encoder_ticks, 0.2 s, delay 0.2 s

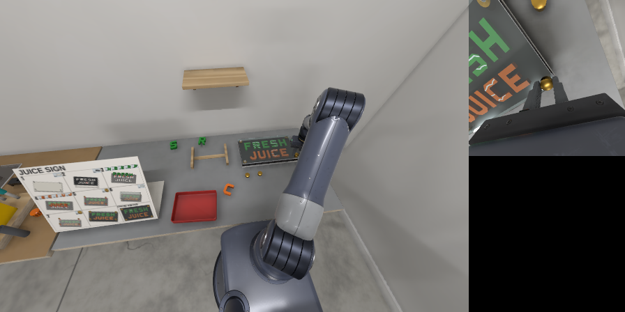R joints 32 57 71 0 52 166, 513 -284 56, 0 0 -100, -31 -95 0, 25. Torso joints 590. Base. Head -8 52. Camera 16 142 749, 61 -8 -79, -14 -99 0
2413,2692,2860,2046,2640,3940,25,590,0,0,2048,1957,2641

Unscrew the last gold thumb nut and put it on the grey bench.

2413,2691,2862,2045,2639,3420,15,590,0,0,2048,1958,2640
